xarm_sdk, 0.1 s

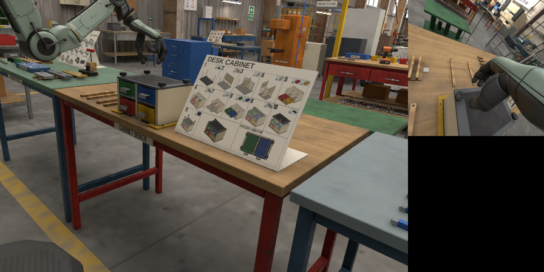R 627 164 1071, 5 -2 -100, 96 -27 5, 44, tips 19 25 149, 31 88 150, 8 88 150, -13 48 79. Base. Camera 241 -1134 1233, 43 84 -34, 90 -43 6
arm.set_servo_cartesian([626.8, 163.5, 1071.0, 177.0, 0.5, 74.3])
arm.set_gripper_position(324)
arm.move_thumb(18.9, 24.7, 148.7)
arm.move_index(31.2, 87.9, 150.3)
arm.move_middle(8.0, 87.6, 149.6)
arm.move_ring(-13.5, 48.4, 79.3)
base.move(0.0, 0.0, 0.0)

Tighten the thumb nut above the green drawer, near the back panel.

arm.set_servo_cartesian([617.4, 186.1, 1048.0, 176.8, 0.0, 80.8])
arm.set_gripper_position(327)
arm.move_thumb(18.9, 24.8, 148.7)
arm.move_index(31.2, 88.7, 149.4)
arm.move_middle(8.0, 87.5, 149.9)
arm.move_ring(-13.5, 48.3, 78.6)
